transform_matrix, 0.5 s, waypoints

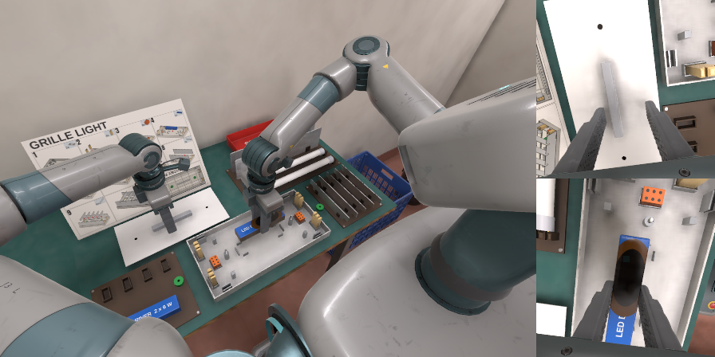R 439 -5 61, 0 0 -100, -100 -4 0, 35. L 576 222 64, 0 0 -100, -100 -3 0, 56. Base. Camera 54 221 734, 57 -37 -73, -51 -86 3
right matrix: 0.040 -0.999 -0.004 0.439 -0.999 -0.040 0.002 -0.005 -0.002 0.003 -1.000 0.061; gripper: 0.035
left matrix: 0.027 -1.000 0.003 0.576 -1.000 -0.027 -0.001 0.222 0.001 -0.003 -1.000 0.064; gripper: 0.056
base: 0.000 0.000 0.000

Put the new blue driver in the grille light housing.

right matrix: 0.038 -0.999 -0.002 0.604 -0.999 -0.038 0.001 -0.096 -0.001 0.002 -1.000 0.122; gripper: 0.025
left matrix: -0.022 -1.000 -0.002 0.413 -1.000 0.022 -0.003 0.317 0.003 0.002 -1.000 0.056
